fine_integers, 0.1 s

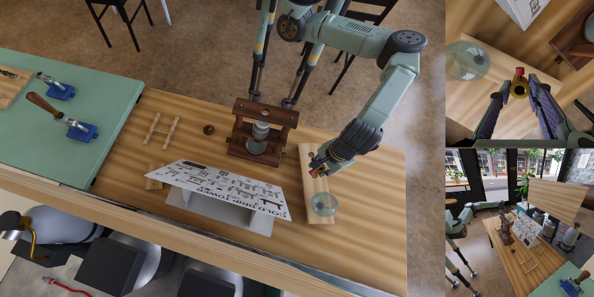R 720 216 132, 0 1 -100, -73 -68 -1, 33. Base. Camera 1025 -12 843, -36 -15 -92, -31 95 -3
72013,21563,13216,-28746,12459,-14,3259,0,0,0

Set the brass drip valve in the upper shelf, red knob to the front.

72662,18682,17839,-26698,16471,18,2356,-1,-19,-1
